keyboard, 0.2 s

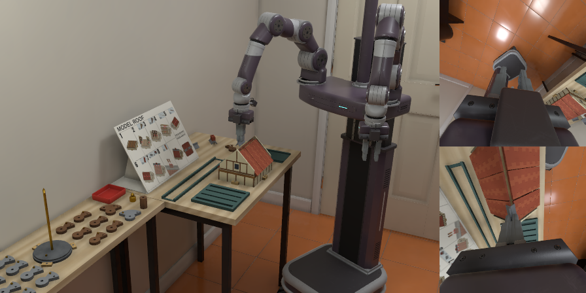R 89 755 1976, 0 100 0, 89 0 -46, 2. L 528 689 1625, 1 100 3, -99 1 15, 28. Base. Camera 948, 0 37 93, 100 0 0

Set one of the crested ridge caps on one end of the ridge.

R> f3 z4
